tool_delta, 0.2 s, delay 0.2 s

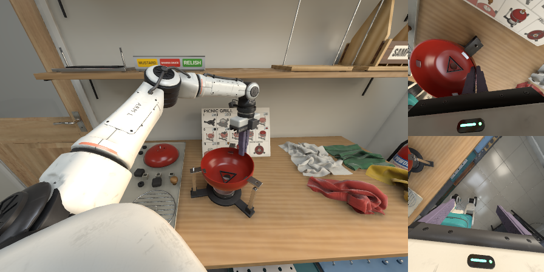R 308 125 -43, 0 100 0, 64 0 -77, 128. L 170 360 485, 5 100 -8, 80 1 60, 4. Base. Head 50 30. Camera 1383, 0 50 87, 100 0 0

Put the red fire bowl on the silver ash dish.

R500500500 L501499505500501500496
